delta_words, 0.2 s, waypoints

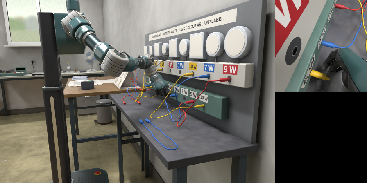R 162 229 1148, 37 83 42, 25 34 -90, 10, tips 17 29 106, 18 65 108, 6 44 73, -10 40 63, -21 39 57. Base. Camera 1085, 0 18 98, 100 3 0

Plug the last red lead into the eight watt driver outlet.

R left 10 up 20 near 9 tipnear 1 ccw 2 close 1t500500500i500500500m500501500r500500502l500500502 B500500500
